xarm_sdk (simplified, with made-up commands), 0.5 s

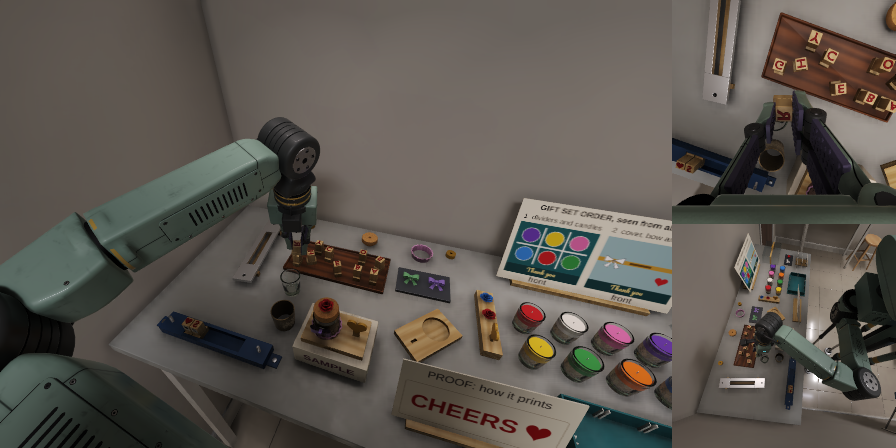R 629 254 136, 21 14 -97, 35 -93 -6, 18. Base. Camera 237 28 539, 74 26 -62, 33 -94 0
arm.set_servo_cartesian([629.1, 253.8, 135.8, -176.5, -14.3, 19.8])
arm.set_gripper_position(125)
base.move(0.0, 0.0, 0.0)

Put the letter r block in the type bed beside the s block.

arm.set_servo_cartesian([574.9, 286.8, 147.5, -180.2, -17.9, 40.9])
arm.set_gripper_position(113)
base.move(-0.2, 0.0, 0.0)
